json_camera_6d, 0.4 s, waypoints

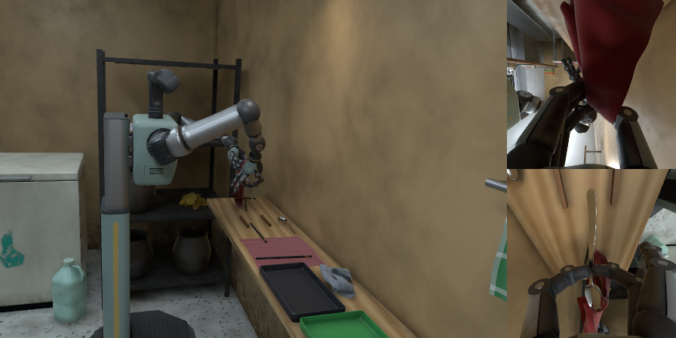R -18 87 2059, -15 86 49, -95 2 -32, 0, tips 0 -10 129, 23 78 145, 0 7 131, -23 81 144. L -62 -21 2206, 27 52 -81, 96 -4 29, 0, tips 0 4 144, 23 3 145, 0 -11 150, -23 1 145. Base. Camera 691, 6 -97 -23
{"right": {"position": [-0.018, 0.087, 2.059], "rotation": [0.282, 0.507, -0.814, -0.948, 0.016, -0.319], "gripper": 0.000, "thumb": [0.000, -0.010, 0.129], "index": [0.023, 0.078, 0.145], "middle": [0.000, 0.007, 0.131], "ring": [-0.023, 0.081, 0.144]}, "left": {"position": [-0.062, -0.021, 2.206], "rotation": [-0.115, 0.853, 0.509, 0.957, -0.043, 0.289], "gripper": 0.000, "thumb": [0.000, 0.004, 0.144], "index": [0.023, 0.003, 0.145], "middle": [0.000, -0.011, 0.150], "ring": [-0.023, 0.001, 0.145]}, "base": [0.000, 0.000, 0.000]}

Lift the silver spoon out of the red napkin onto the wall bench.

{"right": {"position": [-0.011, 0.092, 2.052], "rotation": [0.279, 0.495, -0.823, -0.949, 0.014, -0.314], "gripper": 0.000, "thumb": [0.000, -0.004, 0.125], "index": [0.023, 0.079, 0.145], "middle": [0.000, 0.002, 0.128], "ring": [-0.023, 0.081, 0.144]}, "left": {"position": [-0.062, -0.022, 2.207], "rotation": [-0.112, 0.848, 0.519, 0.957, -0.048, 0.286], "gripper": 0.000, "thumb": [0.000, -0.004, 0.140], "index": [0.023, 0.003, 0.144], "middle": [0.000, 0.003, 0.144], "ring": [-0.023, 0.001, 0.145]}, "base": [0.000, 0.000, 0.000]}
